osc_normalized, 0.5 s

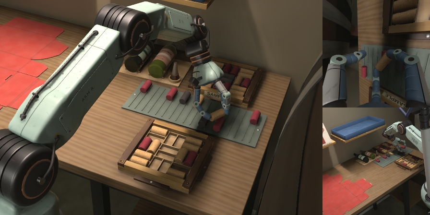R 516 -338 74, -38 -48 -79, 54 58 -61, 55, tips 0 -35 146, 31 18 147, -31 17 147. Base. Camera -543 -395 915, 76 17 -62, 24 -97 3

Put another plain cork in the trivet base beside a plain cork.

[-0.584, 0.198, -0.003, 0.034, -0.189, -0.557, 0.27, 0.000, 0.000, 0.000, -0.006, 0.003, -0.006, 0.008, 0.001, -0.003, 0.000, 0.000, 0.000]
